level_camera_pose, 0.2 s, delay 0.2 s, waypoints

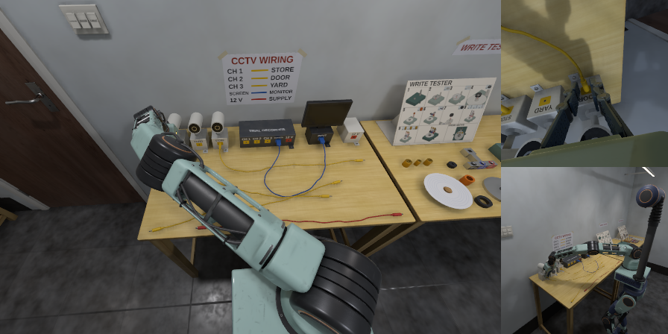R -343 680 659, -3 90 43, -100 -1 -5, 24. Base. Camera 739, 0 79 62, 100 0 0
R414670415497590543400499495024 B500500500

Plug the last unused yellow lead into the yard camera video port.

R414663407493590542401499486024
